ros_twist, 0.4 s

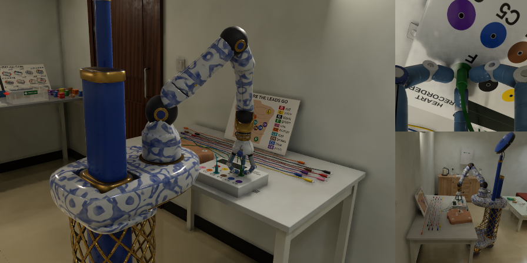R 404 -104 55, 0 -1 -100, 1 100 -1, 20, tips 0 -18 132, 16 10 133, -14 9 132. Base. Camera -685 -889 614, 69 66 -28, 70 -72 3

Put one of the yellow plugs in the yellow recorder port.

twist: {linear: {x: 0.001, y: -0.002, z: 0.060}, angular: {x: 0.00, y: 0.00, z: 0.00}}
gripper: {position: 0.024}
thumb: {thumb_x: 0.000, thumb_y: 0.000, thumb_z: 0.000}
index: {index_x: -0.001, index_y: -0.003, index_z: 0.000}
middle: {middle_x: -0.002, middle_y: -0.001, middle_z: 0.002}
cmd_vel: {linear: {x: 0.000, y: 0.000}, angular: {z: 0.000}}
